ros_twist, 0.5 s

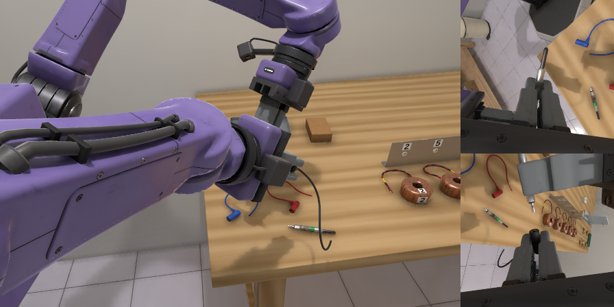R 494 134 198, 55 61 -58, 39 43 82, 11. L 448 196 199, -38 -43 -82, 55 61 -58, 9. Camera 450 -255 494, -9 81 -57, 100 8 -4

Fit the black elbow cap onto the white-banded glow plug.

right_twist: {linear: {x: -0.005, y: 0.017, z: -0.005}, angular: {x: 0.00, y: 0.00, z: 0.00}}
right_gripper: {position: 0.000}
left_twist: {linear: {x: 0.000, y: -0.001, z: 0.001}, angular: {x: 0.00, y: 0.00, z: 0.00}}
left_gripper: {position: 0.000}
